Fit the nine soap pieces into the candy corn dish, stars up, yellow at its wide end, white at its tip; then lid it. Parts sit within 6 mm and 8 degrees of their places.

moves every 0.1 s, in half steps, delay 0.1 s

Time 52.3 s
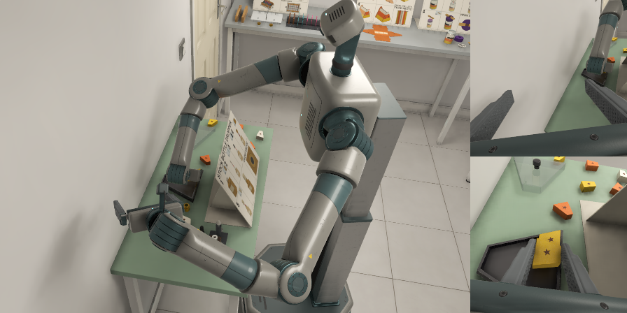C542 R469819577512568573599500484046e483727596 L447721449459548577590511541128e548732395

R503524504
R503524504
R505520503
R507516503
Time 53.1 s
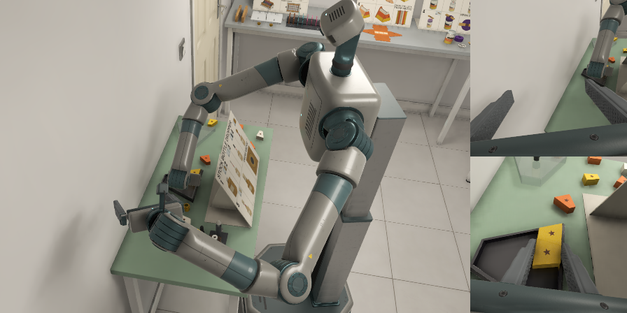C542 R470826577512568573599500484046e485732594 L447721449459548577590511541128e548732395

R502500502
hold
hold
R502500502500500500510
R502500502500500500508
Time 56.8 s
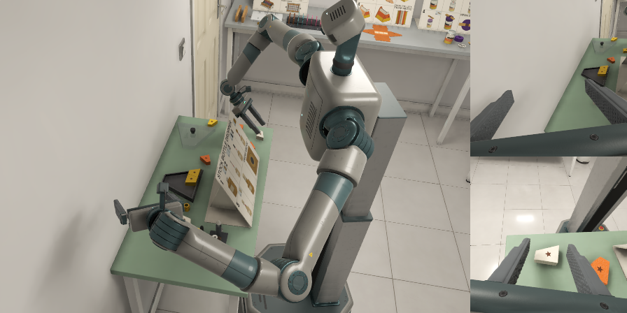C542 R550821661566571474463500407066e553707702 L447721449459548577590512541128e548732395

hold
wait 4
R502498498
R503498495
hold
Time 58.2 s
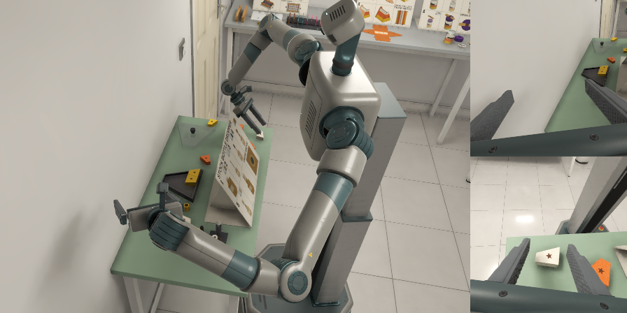C542 R550821660566570474463500407066e553707702 L447721449459548577590512541128e548732395

R502534498500502500500
R500534498
R502528498
R502518500
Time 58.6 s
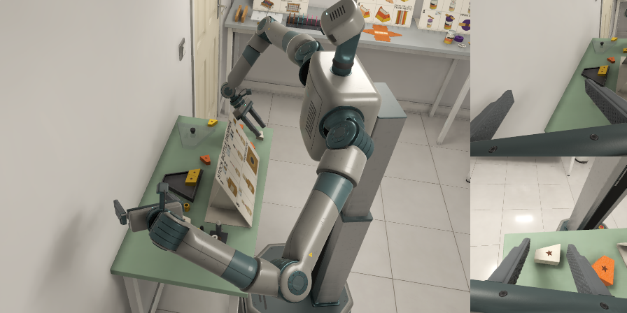C542 R550826660566570473462500407066e550710701 L446721449459548577590512541128e548732395

R502510500
R502504500500500502475
hold
hold
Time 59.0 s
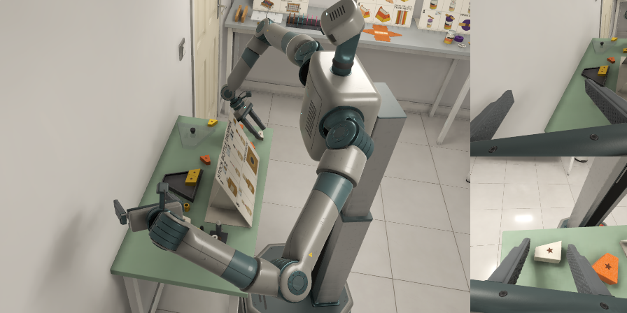C542 R550828660566570473462500407047e550711700 L447721449459548577590512541128e548732395

hold
R502498500
R502492500500500500493
R500482498500498500504
R490472492500494500500
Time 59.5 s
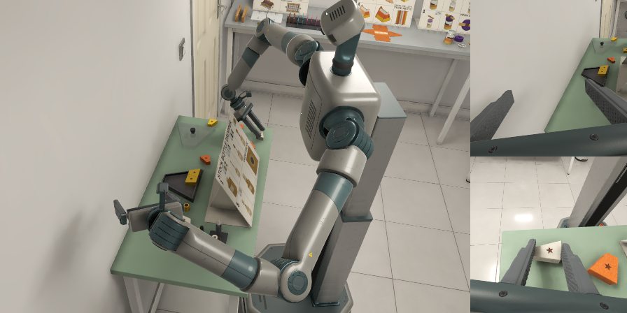C542 R550827660566571473463500407046e550711700 L446721449459548577590512541128e548732395

R476464481500488500500e478492494
R453466463500476500500
R434474446500464500500
R414482432500454500500
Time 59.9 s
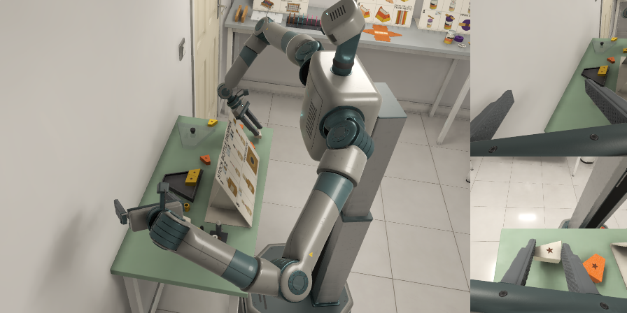C542 R544822655568571481473500404046e545711699 L447721449459548577590512541128e548732395

R402488422502450500500
R393490418502446500500
R390492415500444500500e365542401
R388494413500442500500e364536387
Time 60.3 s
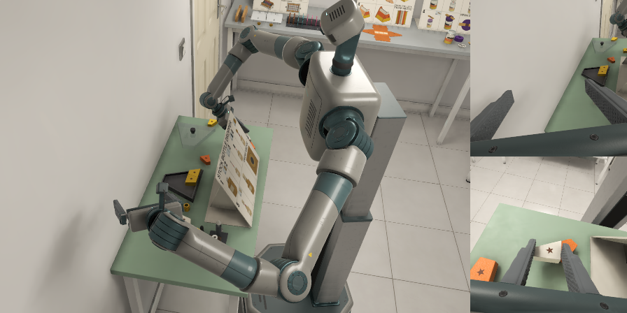C542 R529821644571570499498500400046e531716690 L446721449459548577590511541128e548732395

R386496411500442500500e366532375
R381496408500440502500
R378498407500438502500
R376498405500438502500
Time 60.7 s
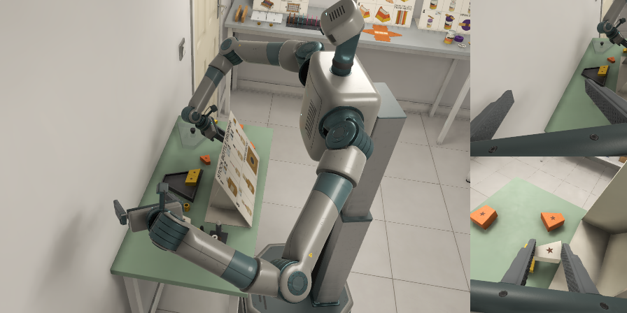C542 R508821628567570524534500406046e505723666 L446721449459548577590512541128e548732395

R374498404500436502500
R371496402500436500500e409512327
R371496400500436502500e421506324
R369494401500434502500e435502324
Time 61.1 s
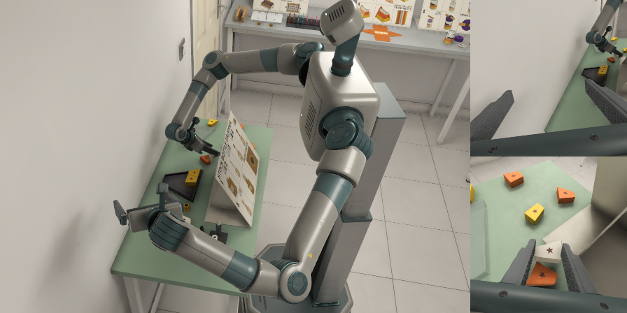C542 R490821614556570544561500421046e494725647 L446721449459548577590512541128e548732395

R369496401500434502500e450502327
R367494399498434502500e462500328
R369494401498434502500e473498332
R374492406498436502500e483498342
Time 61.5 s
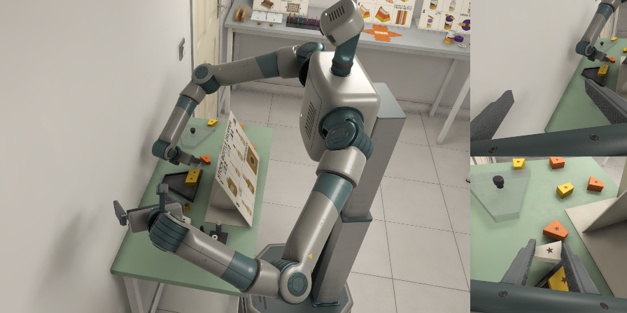C542 R468820598538570561585499448046e484726619 L446721448459548577590511541128e548732395

R384492414500442502500e497498360
R404492430500452502500e502500383
R428494448500462502500
R457496470498476500500
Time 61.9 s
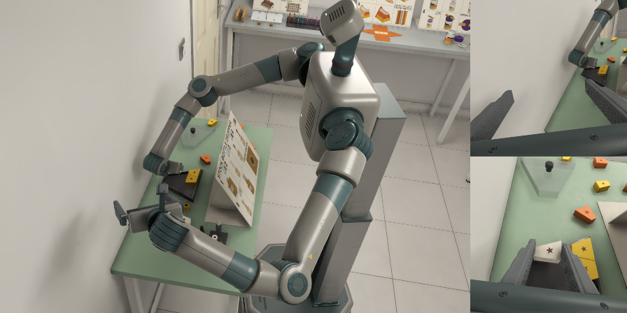C542 R449819583516570570598500478046e483725593 L446721448459548577590511541128e548732395

R479498486
hold
hold
hold
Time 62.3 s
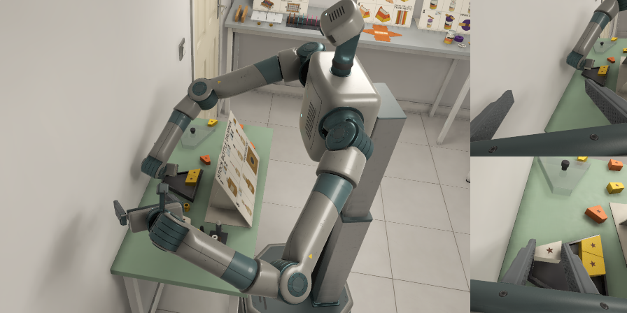C542 R446819581512571570599500484046e483725590 L447721449459548577590512541128e548732395

hold
R503498504500500502500
R503500504
R505508505
R507520505500498500500
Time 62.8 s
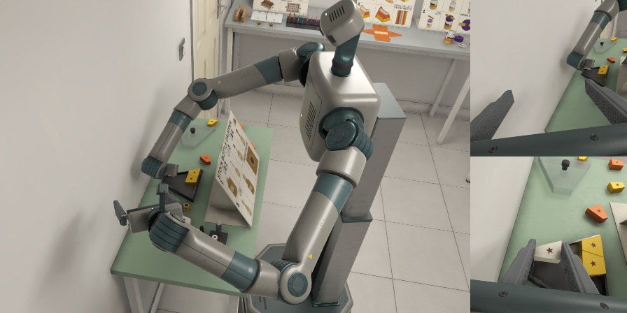C542 R446819581511571570599500484046e483725590 L447721449459548577590511541128e548732395

R507528503
R505530503
R501524504
R499518506
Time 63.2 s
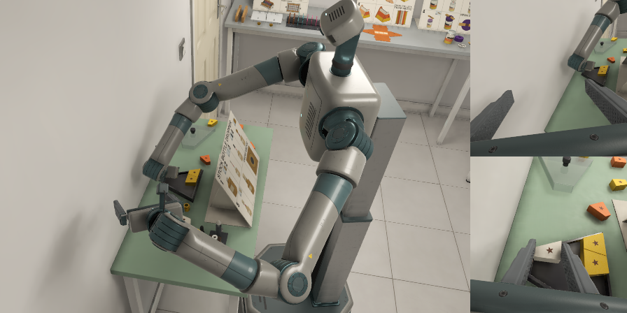C542 R446823581511571570599500484046e484728589 L447721449459548577590511541128e548732395

R499514506
R501512504
hold
hold
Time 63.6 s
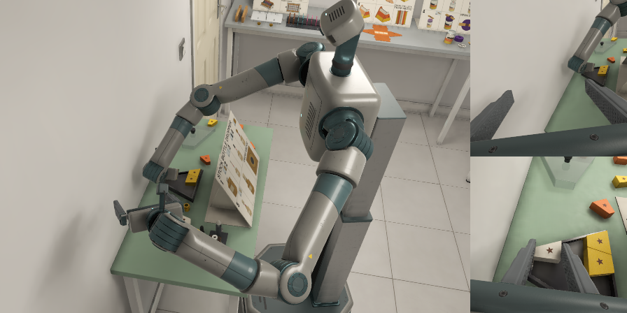C542 R446826581511571570599500484046e485730587 L447721449459548577590511541128e548732395

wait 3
R503498504
R503498505
hold
hold
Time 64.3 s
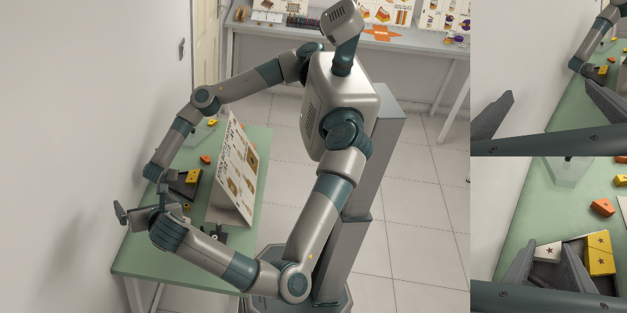C542 R446826581511571570599500485046e485730587 L447721449459548577590511541128e548732395

hold
R503498505500500500510
R503498505500500500508
hold
R502498502
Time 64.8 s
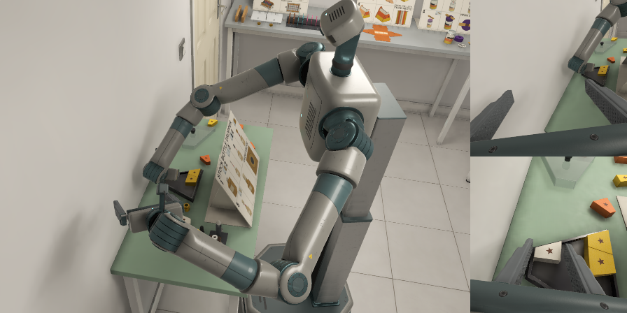C542 R446827582511571570599500484054e485730588 L447721449459548577590511541128e548732395

R502492502500500500504
R502482502
R504470507498498500500
R506458519496494501500
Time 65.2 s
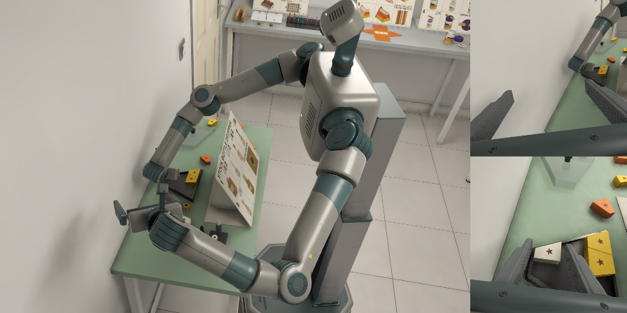C542 R446826582511570570599500484058e485730588 L446721449459548577590511541128e548732395

R509456543494486501500
R515462572490474502500e477442617
R521470600488466500500e485434644
R526478623485458499500e497434664
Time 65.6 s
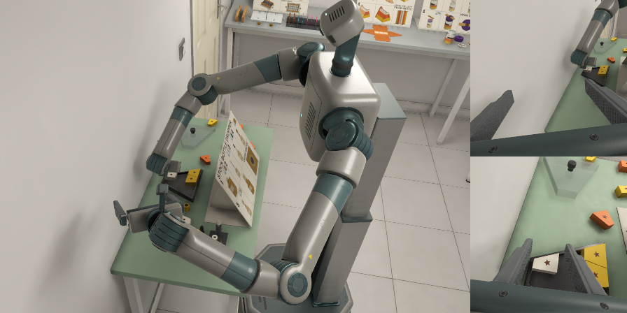C542 R447819589504573568600501494058e481720607 L446721449459548577590511541128e548732395

R529486637485454497500e511436669
R530492645487452497500
R529496649489452496500e547462676
R529498651491452496500e566476678
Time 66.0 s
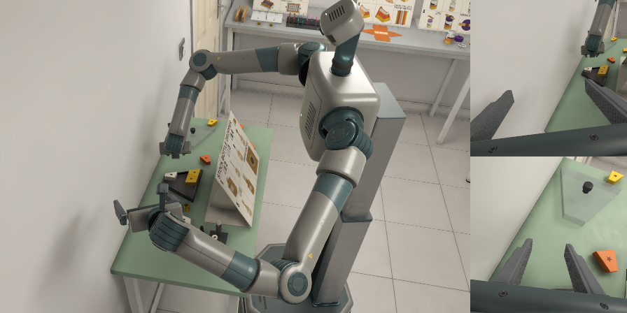C542 R450817611487578561598501520058e484710635 L447721449459548577590512541128e548732395

R527500652493452495500e587488682
R527500652493452497500e599492671
R529502651496452499500e619498669
R533502650498450500500e629494657
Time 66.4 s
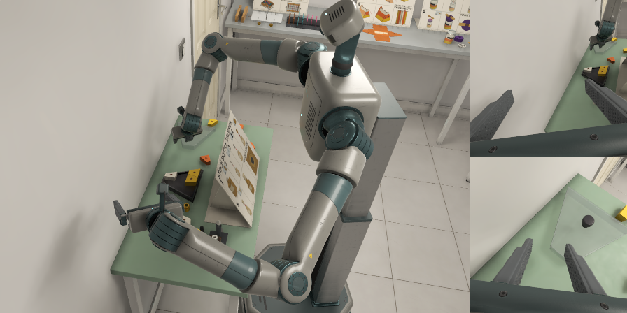C542 R454817632475581554591500542058e494708657 L447721449459548577590511541128e548732395

R536502646500450502500e641496646
R540500641503448504500e643490630
R546502633505448505500e651490618
R551502626506448507500e654488603
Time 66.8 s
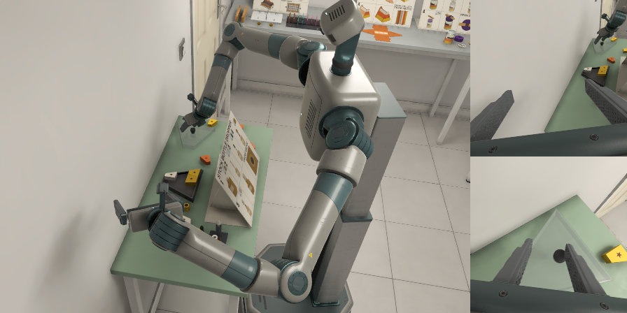C542 R459818658459581543573500568058e522707687 L447721449459548577590512541128e548732395

R560504614508446511500
R570504600509446514500
R582506579510448516500
R585506554510450518500
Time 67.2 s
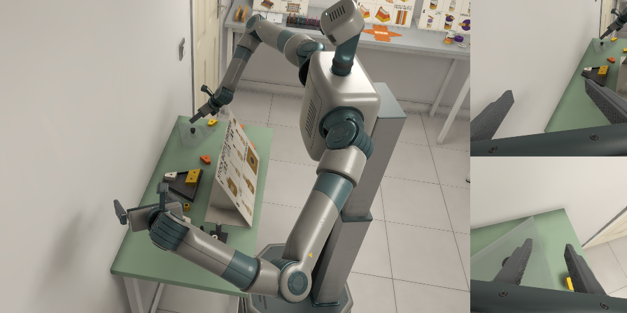C542 R469819677444576532550500587058e546704700 L447721449459548577590512541128e548732395

R582506530508456517500
R572506512505464515500
R553504501502476512500
R532502497502486508500
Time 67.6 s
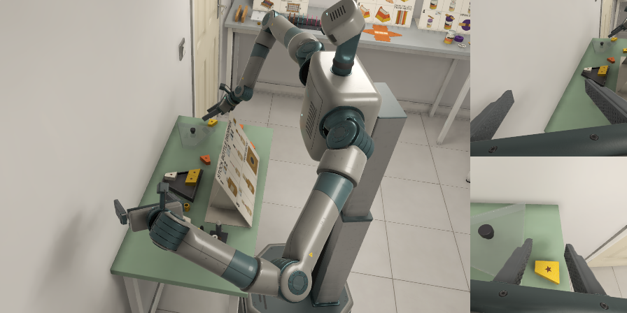C542 R480820682432570521530500595058e557702704 L447721449459548577590512541128e548732395

hold
hold
hold
hold
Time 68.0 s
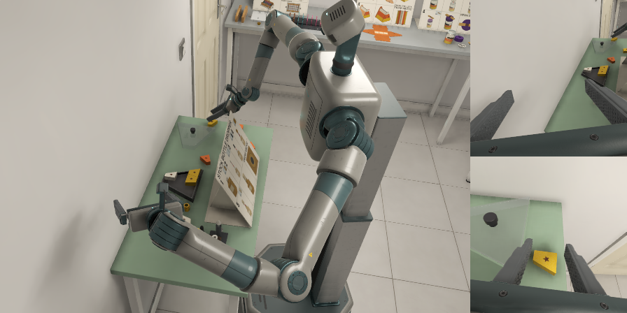C542 R484821682429568517524500597058e560702705 L446721449459548577590512541128e547732395

hold
hold
hold
R500498498
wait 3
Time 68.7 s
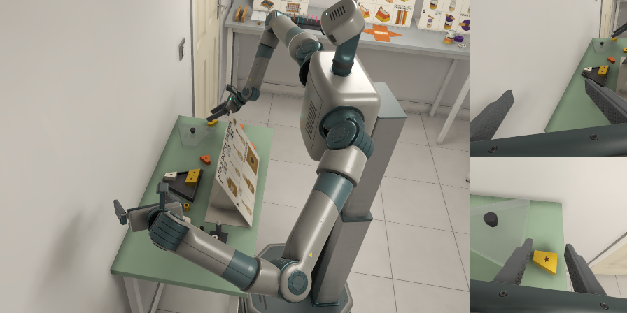C542 R484821682429568517524500597058e559702705 L446721449459548577590512541128e548732395

R502512498
R502526498
R502534498
R499534496500498500500
R502526500
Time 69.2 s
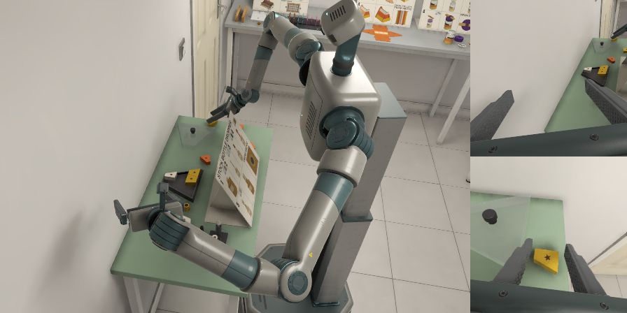C542 R483825681428568517524500597058e556705703 L447721449459548577590512541128e548732395

R502518498
hold
R502504500500500500483
hold
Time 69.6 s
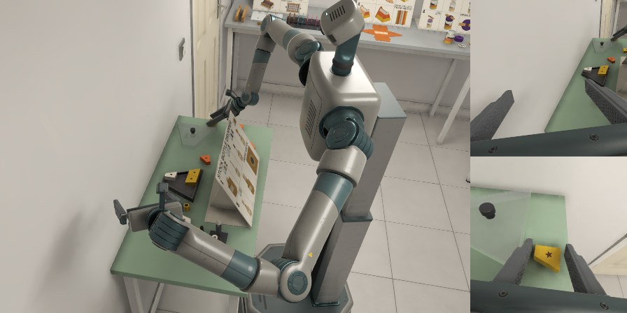C542 R483828681428568517523500597058e555707703 L446721449459548577590512541128e548732395

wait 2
R502498500
R502492500500500500493
R502482498500500500504
R500468492499504496500
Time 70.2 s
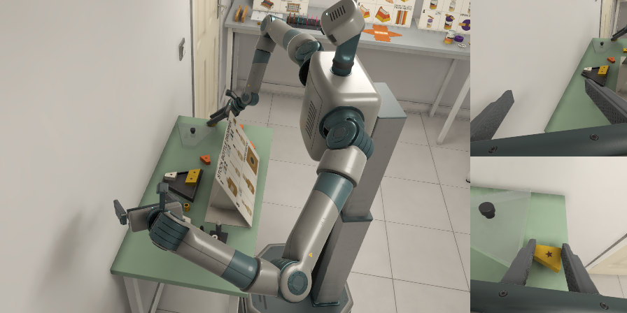C542 R483828681428568517523500597046e555707703 L446721449459548577590512541128e548732395

R496456482498508492500
R490456461494516483500
R483462436492522471500
R477472411486532462500
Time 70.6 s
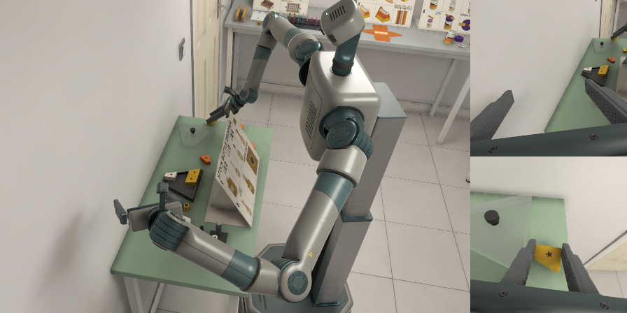C542 R482822678433572520529500596046e556703704 L447720449459548577590512541128e548732395

R475482389483538457500
R475490370478544455500
R477494358477548456500
R478496347475552460500
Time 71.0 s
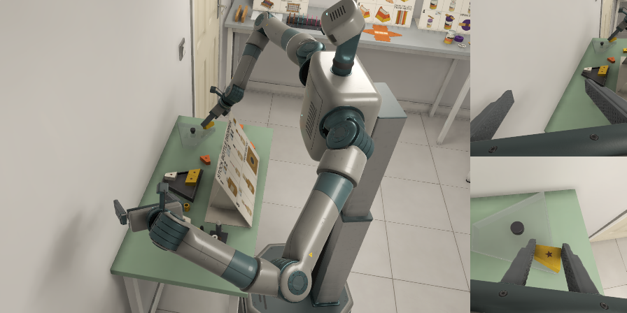C542 R478819663453585524546501589046e545704700 L446721449459548577590512541128e547732395

R479496341475556468500
R480498337479558476500e363532402
R480498337485558485500e369536392
R480498337492558491500e375542381
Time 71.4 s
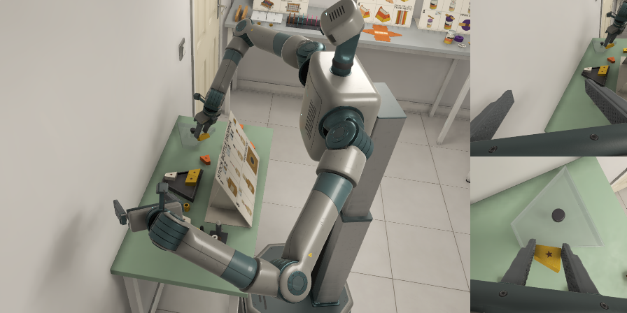C542 R474819639477595522570501571046e523709687 L446721449459548577590512541128e548732395

R483498338498558498500e383548369
R485500342507556503500
R488500345513554505500
R488498353520550508500
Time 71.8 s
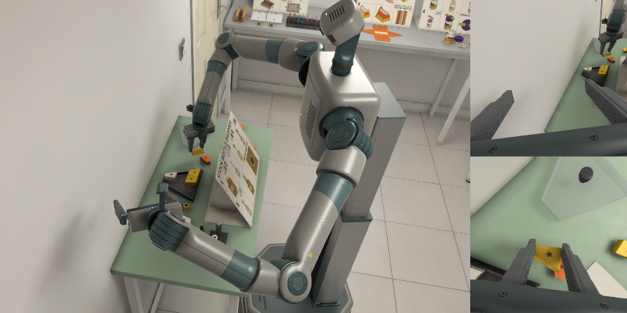C542 R470819610488596527591500542046e500718661 L446721449459548577590512541128e548732395

R490496361526548509500
R493496369530544508500
R494496375536542507500
R494496383540540506500e458536288
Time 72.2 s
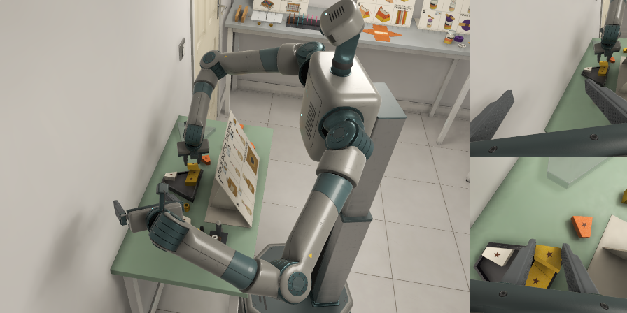C542 R468819587494590543599499516046e488727631 L446721449459548577590511541128e548732395

R495498389542538504500e468516276
R497498398541534502500e480496277
R497496409539530500500e496490284
R497494425533524501500e511494316
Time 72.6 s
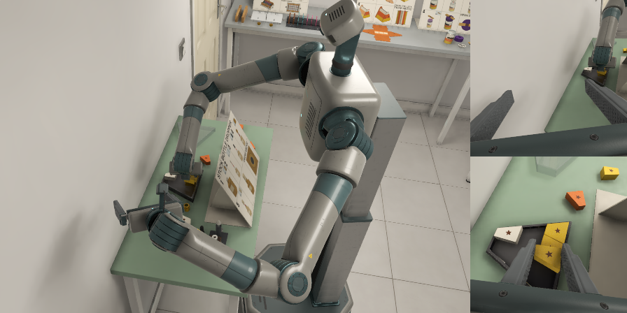C542 R467819569505577563600499494046e484728596 L446721448459548577590511541128e548731395

R496494444525518501500e519502355
R499494467515510501500
R501496485
hold
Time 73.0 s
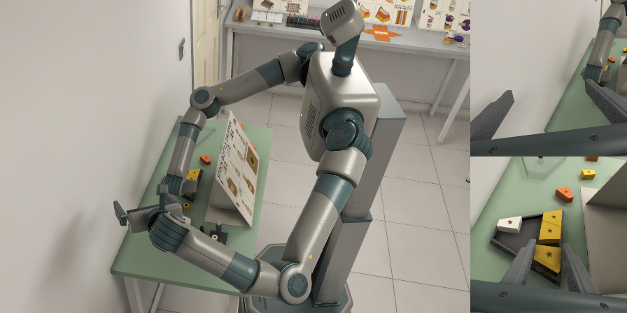C542 R467819560511568572599500485046e486728580 L447721448459548577590511541128e548731395

hold
hold
hold
R501500506
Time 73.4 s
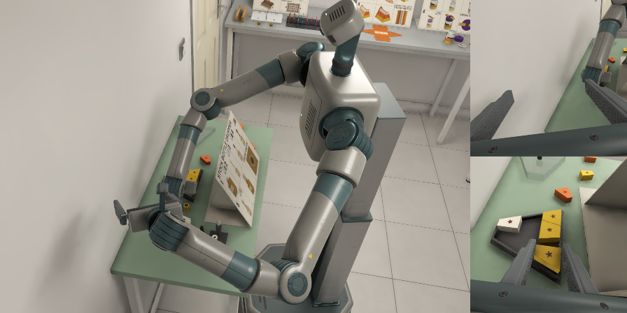C542 R467819560511568573599500484046e486728578 L446721449459548577590512541128e548731395

R502502510
R502506512
R502510510
R501514506
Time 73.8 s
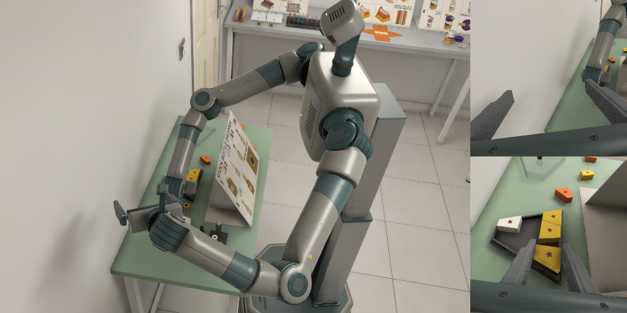C542 R467819561511568573599500485046e486729579 L447721449459548577590511541128e548732395

R501518504
R502522502500500500500
R502522502
R504520499
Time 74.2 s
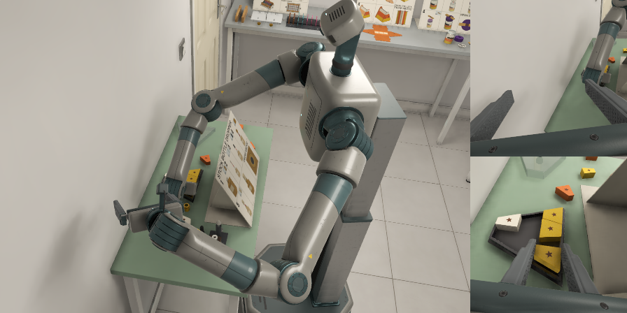C542 R466823561511567573599500484046e488731578 L447721449459548577590511541128e548732395

R505516495
R505512495
R505510497
hold
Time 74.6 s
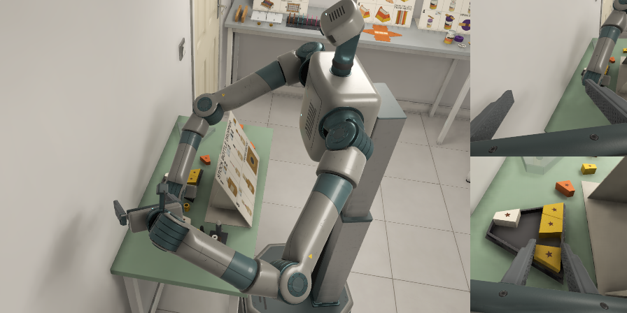C542 R467826560512567573599500484046e489733576 L447721449459548577590511541128e548731395

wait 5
R503500504
hold
hold
R503500504500500500510
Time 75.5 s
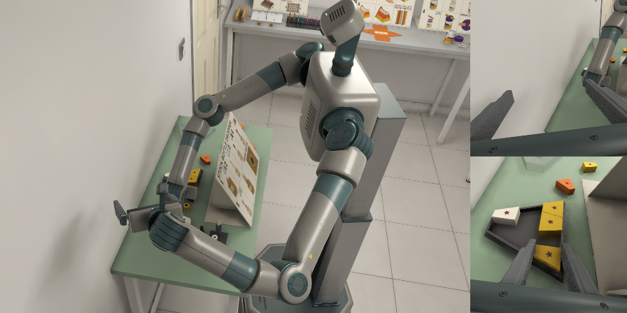C542 R467826560511567573599500485046e489733576 L447721449459548577590512541128e548731395

R503500504500500500508
hold
hold
R503492504500500500504
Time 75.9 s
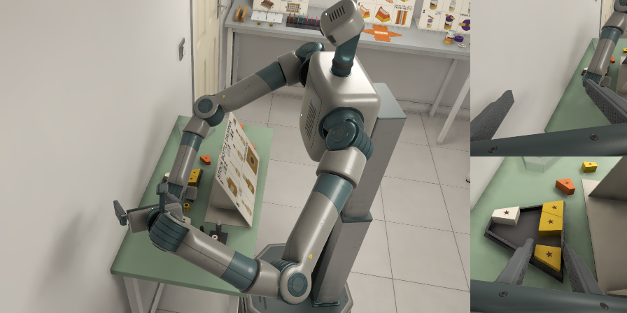C542 R467827560511567573599500485054e489734576 L446721449459548577590511541128e548732395

R503482504
R502470498498500500508
R501460487496500501500
R500460461488498500500
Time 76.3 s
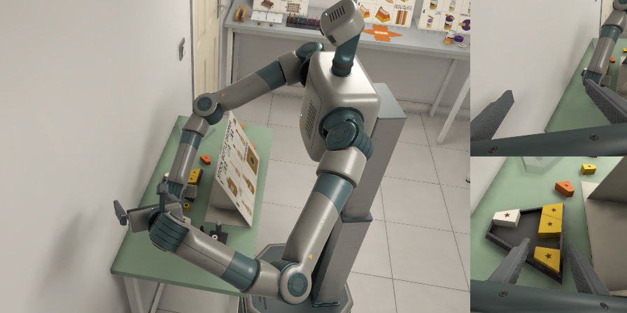C542 R467823559511568573599500485066e488731577 L447721449459548577590511541128e548732395

R499470427478494503500e492470479
R498486394470492504500e500476461
R499498369464490505500e507484447
R502504361464490503500e514492442
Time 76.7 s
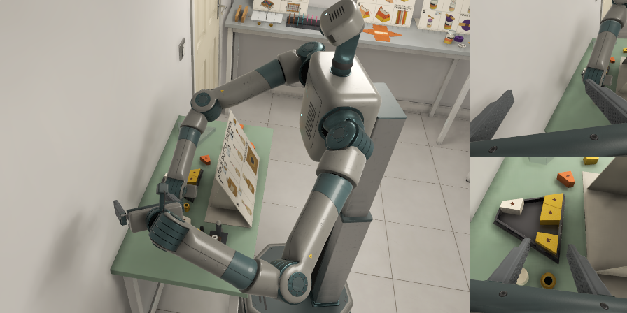C542 R466820545507577563599500488066e487727573 L447721449459548577590511541128e548731395

R505506366466490503500e518498441
R504506383470492502500e517500445
R505506407476494503500
R505504436482494502500
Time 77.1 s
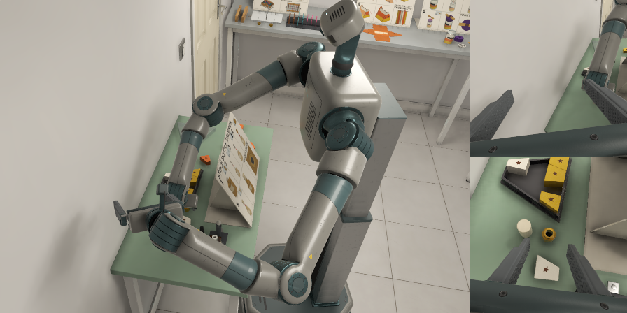C542 R467821526504586551600500493066e489726567 L447721448459548577590511541128e548731395

R505502464
hold
R504498497498500500500
R502498502
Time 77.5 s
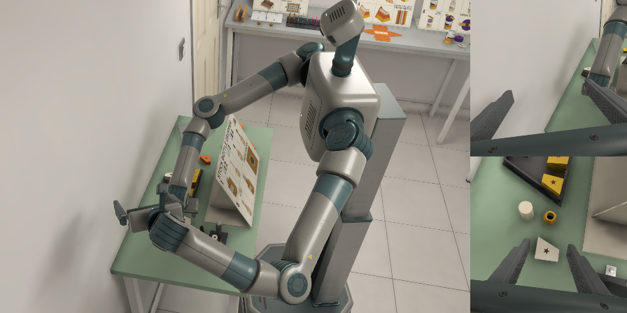C542 R467822520503589545600500495066e490726564 L447721449459548577590512541128e548732395

hold
R502500502
R502510502
R502524502
R503532504
R503532504
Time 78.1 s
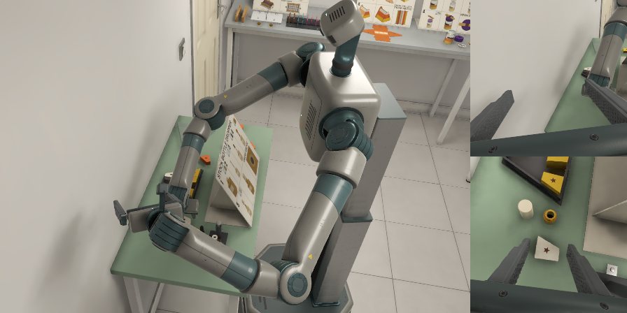C542 R467824520503589545600500494066e491729562 L447721449459548577590511541128e548732395

R503526504
R502518502
hold
R502502502500500500475
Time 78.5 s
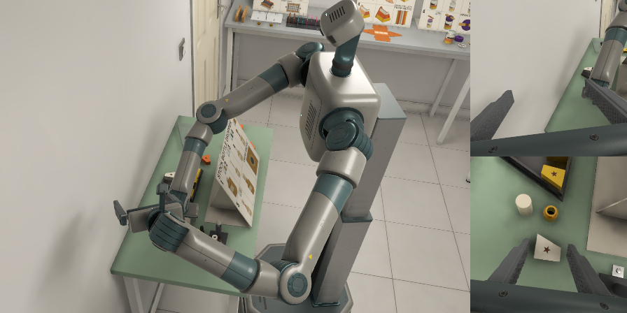C542 R467828520503589546600500494066e493731561 L447721449459548577590511541128e548732395

hold
hold
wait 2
R503490504500500500493
R503482504500502500504
